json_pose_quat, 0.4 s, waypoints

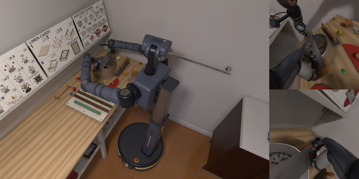R 702 -284 1002, 0 0 -100, 74 -67 0, 30, tips 14 25 124, 24 70 125, 6 69 125, -10 43 56, -22 42 51. L 635 -35 1001, 0 0 -100, -31 95 0, 30, tips 14 -23 124, 24 -69 126, 6 -69 126, -10 -43 56, -22 -42 51. Base. Camera -334 761 2090, 36 -56 -75, -79 -60 7
{"right": {"position": [0.702, -0.284, 1.002], "rotation": [0.001, 0.914, 0.405, -0.003], "gripper": 0.030, "thumb": [0.014, 0.025, 0.124], "index": [0.024, 0.070, 0.125], "middle": [0.006, 0.069, 0.125], "ring": [-0.010, 0.043, 0.056], "little": [-0.022, 0.042, 0.051]}, "left": {"position": [0.635, -0.035, 1.001], "rotation": [0.000, -0.156, 0.988, 0.002], "gripper": 0.030, "thumb": [0.014, -0.023, 0.124], "index": [0.024, -0.069, 0.126], "middle": [0.006, -0.069, 0.126], "ring": [-0.010, -0.043, 0.056], "little": [-0.022, -0.042, 0.051]}, "base": [0.000, 0.000, 0.000]}

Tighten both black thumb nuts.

{"right": {"position": [0.701, -0.285, 1.002], "rotation": [0.000, 0.735, 0.679, 0.000], "gripper": 0.036, "thumb": [0.015, 0.021, 0.124], "index": [0.024, 0.072, 0.125], "middle": [0.006, 0.072, 0.125], "ring": [-0.010, 0.041, 0.062], "little": [-0.021, 0.040, 0.057]}, "left": {"position": [0.634, -0.037, 1.002], "rotation": [0.001, -0.467, 0.884, 0.003], "gripper": 0.037, "thumb": [0.015, -0.021, 0.124], "index": [0.024, -0.073, 0.126], "middle": [0.006, -0.073, 0.126], "ring": [-0.010, -0.040, 0.064], "little": [-0.021, -0.040, 0.057]}}
